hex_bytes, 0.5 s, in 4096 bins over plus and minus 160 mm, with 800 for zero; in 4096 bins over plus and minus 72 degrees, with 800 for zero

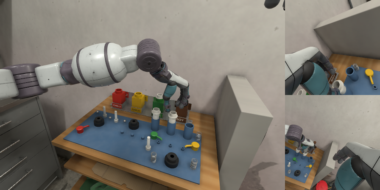R 174 -37 208, 0 100 0, 46 0 89, 119, tips 21 -14 152, 30 130 154, 6 130 155. L 142 321 553, 4 100 3, -86 5 -50, 41, tips 21 -28 153, 30 -88 154, 6 -89 154. Camera 472, 1 44 90, 100 -2 0

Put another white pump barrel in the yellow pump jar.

7FF7FF800800800800000800800800800800800800800800809811911800800800A85800800800800800800800800800
